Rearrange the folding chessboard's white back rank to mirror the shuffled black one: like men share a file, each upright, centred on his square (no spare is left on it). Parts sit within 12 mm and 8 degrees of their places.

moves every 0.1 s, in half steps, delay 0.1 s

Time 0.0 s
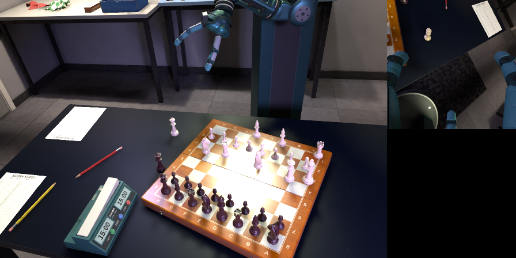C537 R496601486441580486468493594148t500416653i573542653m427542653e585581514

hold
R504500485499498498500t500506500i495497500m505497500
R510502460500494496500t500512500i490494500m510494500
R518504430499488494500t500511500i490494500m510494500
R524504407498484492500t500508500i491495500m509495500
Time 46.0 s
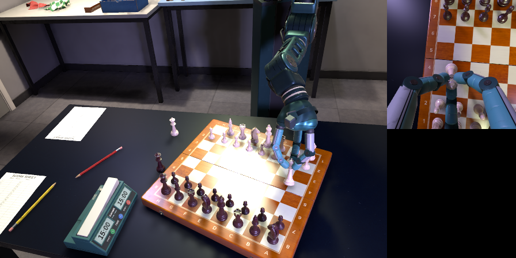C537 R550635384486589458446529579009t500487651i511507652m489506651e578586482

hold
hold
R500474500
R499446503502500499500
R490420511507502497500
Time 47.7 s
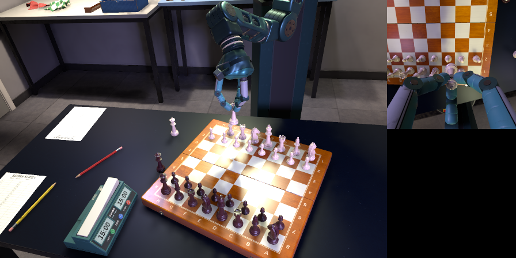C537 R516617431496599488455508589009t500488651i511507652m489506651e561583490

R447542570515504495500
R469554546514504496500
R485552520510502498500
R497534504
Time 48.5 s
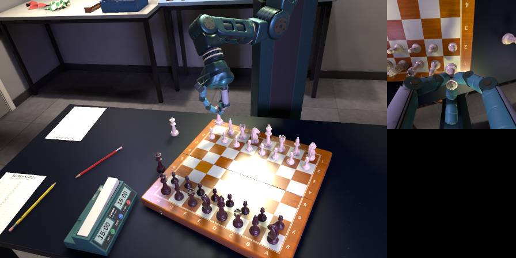C537 R508628442499600498457501590009t500488651i511507652m489506651e557582492

R502530499
R502534499503500501500
R500528500t500501500i498499499
R500520500i499500500m501500500
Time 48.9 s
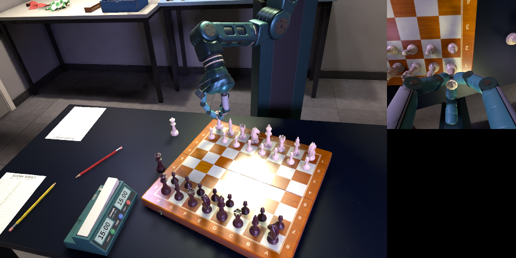C537 R508633442499600500457500590009t500487651i511507652m489506651e557582492

R500512500t500499500i501500500m499500500
R500506500i501501500m499501500
R500504500t500498500i502501500m498501500
Rt500497500i503502500m497501500
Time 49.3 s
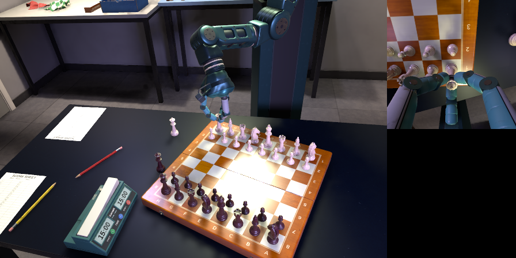C537 R508636442499600500457500590012t500486652i513507652m488507652e558582492

Rt500494500i505503500m494503500
Rt500492500i507504500m492505500
Rm494504501
Rt500496501
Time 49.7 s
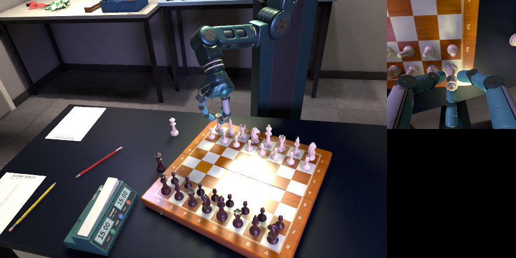C537 R508636442499600500457500590027t500478652i519511652m481511652e558582492

Ri502501501
hold
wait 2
R500480500
R501456502499502503500
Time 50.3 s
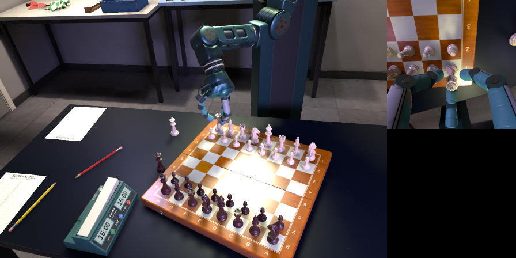C537 R508636442499600500457500590031t500476653i521512653m480512652e558583492

R501432502491506509500
R504418503483510515500t500498500i502501500m497501500
R511410508478514519500t500492500i507504500m493504500
R522412518479514521500t500487500i511506500m488507500
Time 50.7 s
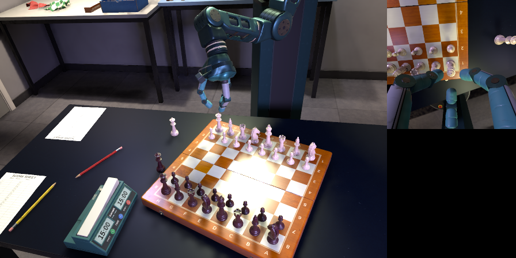C537 R508618442489599490463505593036t500473653i523513653m477513652e562585496

R540434534479514521500t500484500i514508500m485508500
R553460546480514518500t500483500i515509500m484509500
R555482545483512515500t500483500i516509500m484509500
R543494535487508510500t500482500i516509500m484509500
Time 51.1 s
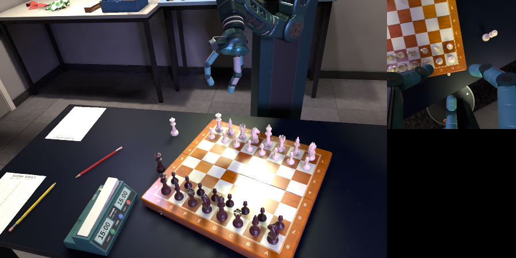C537 R517608450474594478471514595078t500452653i540523653m459524653e577592505

R523500520494504507500t500484500i514508500m486508500
hold
R500502500500500500500i505503499
hold
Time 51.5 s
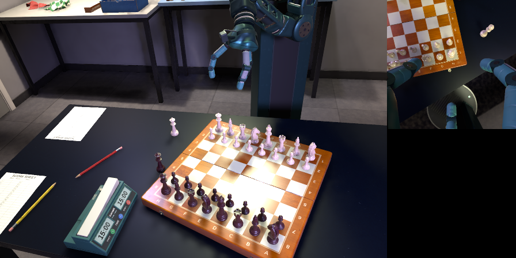C537 R520608452471593476472516595109t500437653i554531653m446531653e582593508

hold
hold
hold
hold
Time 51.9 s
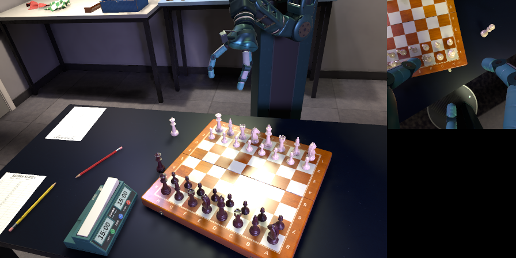C537 R520608452471593476472516595110t500436653i555532652m446531653e582593508

hold
hold
hold
hold
hold
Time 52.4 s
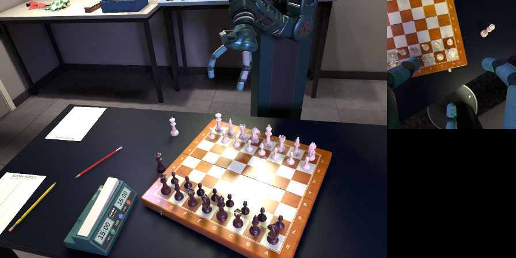C537 R520608452471593476472516595110t500436653i555532652m446531653e582593508

hold
hold
hold
hold
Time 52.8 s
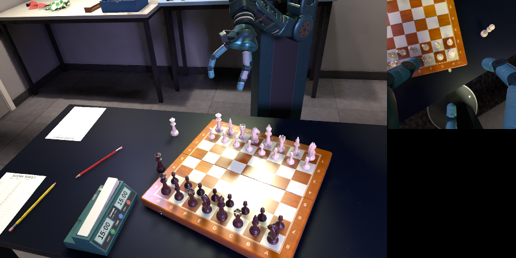C537 R520608452471593476472516595110t500436653i555532652m446531653e582593508

done
